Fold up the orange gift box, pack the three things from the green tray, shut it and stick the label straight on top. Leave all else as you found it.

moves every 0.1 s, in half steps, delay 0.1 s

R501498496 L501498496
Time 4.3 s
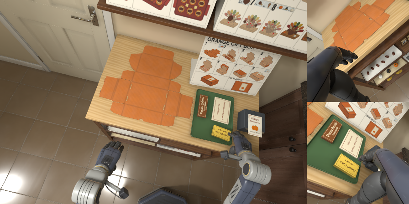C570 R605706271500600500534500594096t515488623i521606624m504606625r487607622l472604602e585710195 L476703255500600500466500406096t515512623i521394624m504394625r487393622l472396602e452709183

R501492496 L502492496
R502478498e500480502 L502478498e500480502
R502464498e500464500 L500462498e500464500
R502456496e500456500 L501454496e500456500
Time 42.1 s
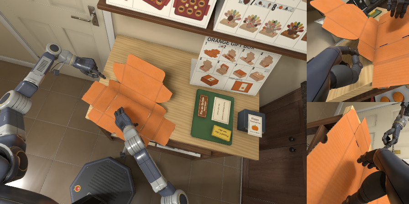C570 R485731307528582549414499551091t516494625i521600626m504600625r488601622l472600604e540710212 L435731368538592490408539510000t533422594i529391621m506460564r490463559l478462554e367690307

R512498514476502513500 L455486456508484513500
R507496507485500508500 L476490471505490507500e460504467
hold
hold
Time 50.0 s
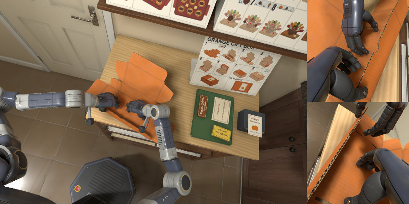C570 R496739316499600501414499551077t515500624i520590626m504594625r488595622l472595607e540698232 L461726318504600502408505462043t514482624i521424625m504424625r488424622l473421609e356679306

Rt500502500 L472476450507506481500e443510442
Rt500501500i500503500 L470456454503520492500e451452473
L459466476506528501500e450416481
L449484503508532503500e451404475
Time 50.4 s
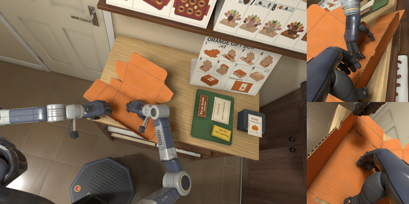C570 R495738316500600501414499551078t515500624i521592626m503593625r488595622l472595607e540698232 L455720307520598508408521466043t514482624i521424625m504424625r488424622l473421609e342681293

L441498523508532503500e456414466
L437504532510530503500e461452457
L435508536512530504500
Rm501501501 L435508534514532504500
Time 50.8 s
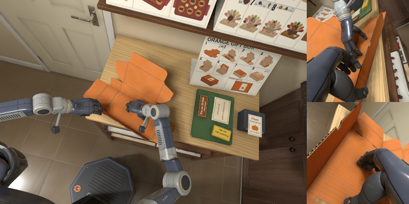C570 R495739316500600501414499551079t515499624i521593626m503593625r488595622l472595607e540698232 L442719310520597510403521490043t515482624i521424625m504424625r488424622l473421609e332665285

L435508532514534502500
L435508532512534502500e490532466
Rt500501500 L440506530512530504500
L448506526510526503500
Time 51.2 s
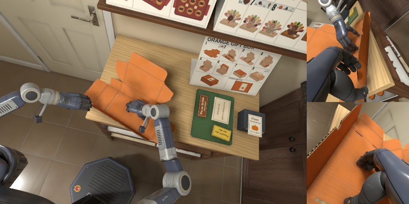C570 R495739316500600501414499551079t515499624i521593626m503593625r488595622l472595607e540698232 L427721318522596515403520516043t515482624i521424625m504424625r488424622l473421609e328672274

L470504514506516503500
hold
hold
hold
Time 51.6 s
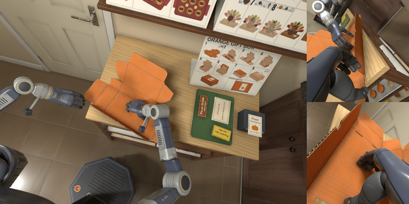C570 R495739316500600501414499551079t515499624i521593626m503593625r488595622l472595607e540698232 L419721322523596517406517529043t515482624i521424625m504424625r488424622l473421609e328675273

hold
hold
L502502500
hold
hold
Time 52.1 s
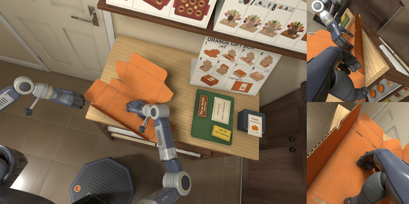C570 R495739316500600501414499551079t515499624i521593626m503593625r488595622l472595607e540698232 L420722322522596517406517529043t515482624i521424625m504424625r488424622l473421609e328674273

L502500500
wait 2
Lt513494501i501491501m500496501r500499500
Lt539475494i502471497m500485502r499489501l499497500
Lt551454479i504449485m500451497r498466498l496488498
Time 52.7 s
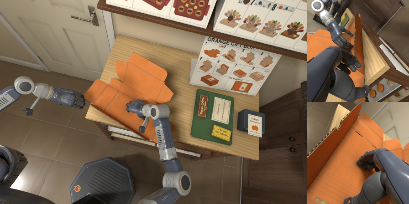C570 R495739316500600501414499551079t515499624i521593626m503593625r488595622l472595607e540698232 L420722322522596517406517529044t524479625i521418626m504422626r488423622l473421609e328675273

Lt537440462i505449476m500435481r496450488l491473490
Lt501438456i504467478m500450479r496449477l490465481
Lt486458468i502486487m500474481r497469480l493472481
Lt490482486m500491492
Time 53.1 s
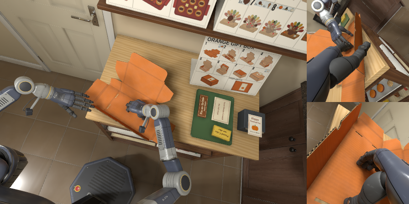C570 R495739316500600501414499551079t515499624i521593626m503593625r488595622l472595607e540698232 L420722322522596517406517529034t567407581i526361602m504354609r483364606l463388595e328675273

Lt496498500i501502502m500504503r500498498l499495495
Lt497508510i501510510m500548522r501517512l500506505
Lt489515516i502523518m501596504r504571518l505541518
Lt478518516i502525517m501596455r507600481l514577498
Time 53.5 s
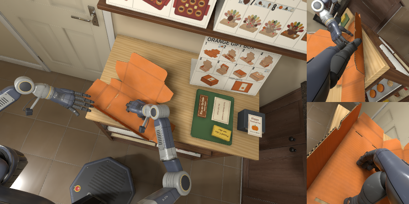C570 R495739316500600501414499551079t515499624i521593626m503593625r488595622l472595607e540698232 L420722322522596517406517529014t559404582i528366607m504383624r483371611l461385592e328675273

Lt476513510i501518510m501554439r506577446l516571463
Lt482504502r503530448l520533453
Lt489505499i500504502l505504471
Lt491506499m500500496l499499490
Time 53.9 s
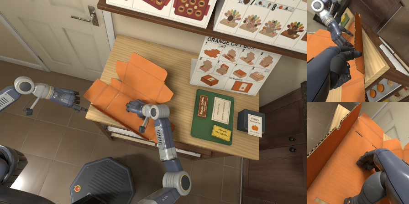C570 R495739316500600501414499551079t515499624i521593626m503593625r488595622l472595607e540698232 L420722322522596517406517529000t541415597i529388620m505460566r490464565l479464561e328675273

L502502500t499507495r500499495l500499496
L505522511500506500500t499509499
L507546523500512500500t499505500r500500498e518524529
L512558530500512500500r500499499e526528536
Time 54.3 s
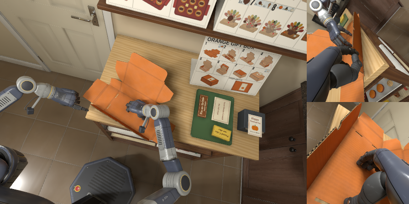C570 R495739316500600501414499551079t515499624i521593626m503593625r488595622l472595607e540698232 L420725324523596516407517532000t533420594i529390622m505460564r490463559l478462554e329676274

L516560530500510500500e530530536
L522552533502508500500e533526541
L527538538502508500500e536520545
L538514547500506502500e541506556
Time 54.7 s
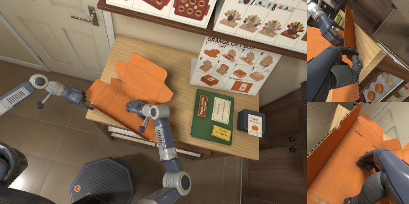C570 R495739316500600501414499551079t515499624i521593626m504593625r488595622l472595607e540698232 L424738332524596514409517539000t533422594i529390622m505460564r490462559l478462554e335682283

L547492555498504502500e550492567
L563484546492506503500e559486572
L575486530485508504500i499499499e571486574
L582494507481512506500i498499499e578492567
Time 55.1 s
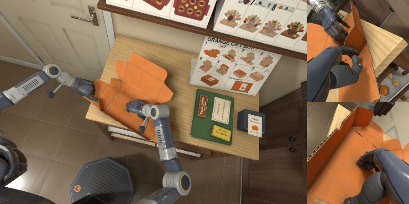C570 R495739316500600501414499551079t515499624i521593626m504593625r488595622l472595607e540698232 L436737342523597508411518543000t533422594i530391622m505460564r490462559l478462554e346682297

L580502486479516505500e580498555
L567510464479518505500e570502539
L553514446479518505500e555508525
L534518442483516504500e537512513
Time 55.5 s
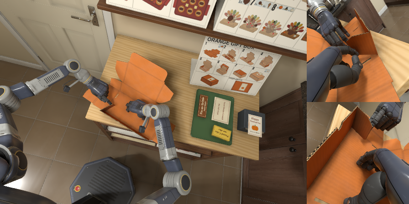C570 R495739316499600501414499551079t515499624i521593626m504593625r488595622l472595607e540698232 L451738337519598489417522551000t533422594i528391621m505460564r490462559l478462554e363681310

L515518445488514502500
L505510464494508501500
L502502488
L495492524504494501500i501499500
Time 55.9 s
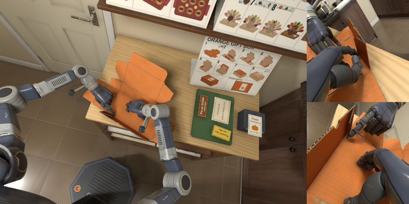C570 R495739316500600501414499551079t515499624i521593626m504593625r488595622l472595607e540698232 L455741327516597480421524556000t533422594i528390621m505460564r490462559l478462554e368683311

L487482553510486499500
L466480562519480496500
L444482559525478493500e443488476
L432488556518474498500i500501500e441484472
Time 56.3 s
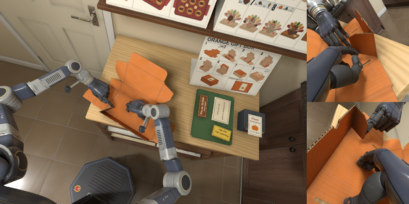C570 R495739316500600501414499551079t515499624i521593626m504593625r488595622l472595607e540698232 L449737339519598492415521548000t533422594i529389621m505460564r490462559l478462554e364682310

L429496551509468507500e453484476
L446502560501466510500e479486491
L466504574494464511500e509486511
L489502587493464511500e535484529
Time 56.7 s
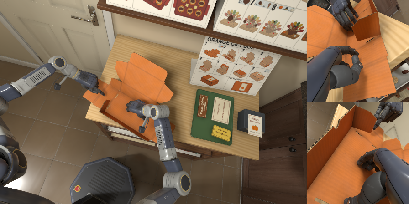C570 R495739316500600501414499552079t514499624i521593626m503593625r488595622l472595607e540698232 L436737352515599501405514527000t533422594i529390621m505460564r490462559l478462554e354678305

L508504594491466509500e558486538
L536506583493474507500e579490545
L560508564495484505500e593494542
L564510522494500501500
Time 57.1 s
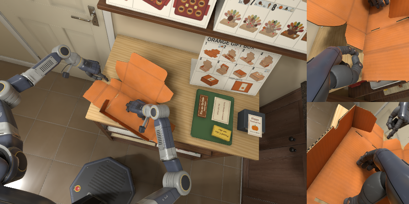C570 R495739316500600501414499551079t515499624i521593626m504593625r488595622l472595607e540698232 L439738371509600497401509504000t533422594i529390621m505460564r490462559l478462554e366675313

L553510477493518495500
L517498444491526493500
L485484429491526493500
L494480425498526488500e456506484
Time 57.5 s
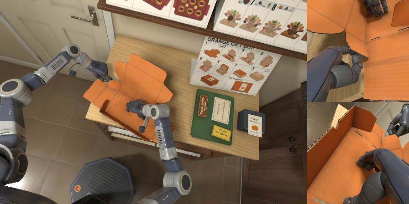C570 R495739316499600501414499551079t515499624i521593626m504593625r488595622l472595607e540698232 L446738365511599489402513516000t533422594i528390621m505460564r490462559l478462554e376677316

L524486424504526484500e468510484
L551496436511516479500i501500500e480528483
L569508450513504476500i502500500e488542480
L569518469509490475500i502499500e497548479
